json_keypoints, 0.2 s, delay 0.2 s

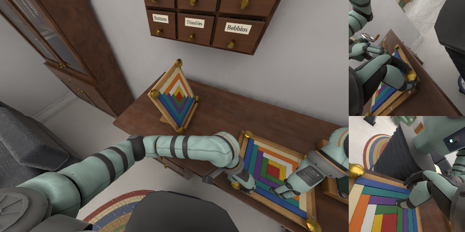R 290 -293 78, -1 0 -100, -64 77 1, 41, tips 13 12 104, 20 66 105, 6 66 105. L 278 -172 38, -2 -5 -100, 33 94 -5, 27, tips 13 -20 104, 20 -60 105, 6 -60 105. Base. Head 11 41. Camera 197 6 516, 56 15 -81, 19 -98 -5
{"right": {"points": [290.4, -292.8, 197.7, 309.1, -316.1, 77.6, 270.1, -269.3, 77.9], "thumb": [12.9, 12.4, 104.5], "index": [20.3, 65.9, 105.0], "middle": [5.6, 65.9, 104.8]}, "left": {"points": [279.8, -166.2, 157.6, 285.8, -149.6, 36.6, 270.2, -194.2, 38.9], "thumb": [12.6, -20.2, 104.1], "index": [20.3, -60.0, 105.5], "middle": [5.6, -60.2, 104.8]}, "base": [0.0, 0.0, 0.000], "head": [0.199, 0.722]}

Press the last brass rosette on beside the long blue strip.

{"right": {"points": [290.4, -292.9, 197.8, 309.2, -316.1, 77.6, 270.1, -269.3, 78.0], "thumb": [12.9, 12.7, 104.5], "index": [20.3, 66.1, 105.0], "middle": [5.7, 65.8, 104.8]}, "left": {"points": [280.1, -167.0, 154.5, 283.4, -157.3, 33.9, 272.9, -187.6, 35.5], "thumb": [14.5, -34.4, 100.9], "index": [19.1, -52.0, 103.9], "middle": [5.4, -53.9, 103.3]}, "base": [-0.2, -0.1, 0.000]}
